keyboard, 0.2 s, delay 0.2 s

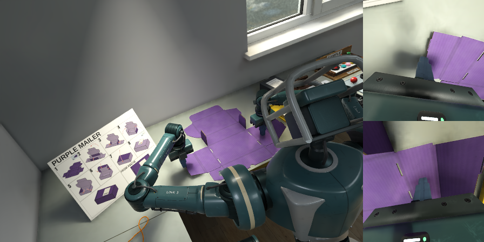R 238 883 938, 0 100 0, 92 0 39, 0. L -156 863 781, 1 100 1, 92 -1 39, 0. Base. Camera 1698, -12 61 78, 98 19 0

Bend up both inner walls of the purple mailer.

-
